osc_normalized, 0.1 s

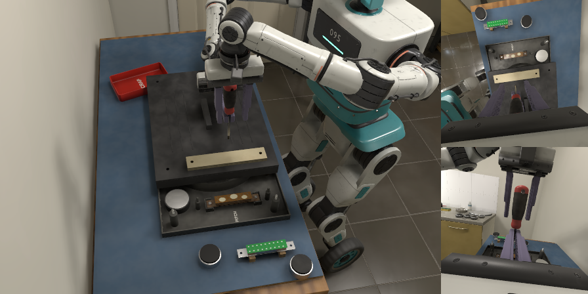R 515 65 226, 27 96 -5, 96 -27 0, 5. L 529 110 273, 0 0 -100, 96 -27 0, 54. Base. Camera 901 807 1020, -30 -61 -74, -90 43 1

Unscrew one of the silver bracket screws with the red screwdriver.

[0.010, 0.031, 0.001, 0.000, 0.000, 0.000, 1.00, 0.000, 0.000, 0.000, 0.000, 0.000, 0.000, 0.15, 0.000, 0.000, 0.000]
